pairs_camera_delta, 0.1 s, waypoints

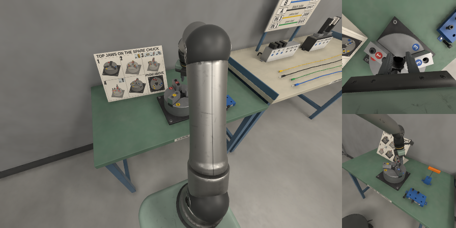R 89 -199 826, 9 47 88, 92 31 -25, 32. Camera 1486, 0 -64 -77

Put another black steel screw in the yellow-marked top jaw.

position x=+117 y=+25 z=+13 rotation rx=-3.7 ry=-2.3 rz=-0.3 grip=+3
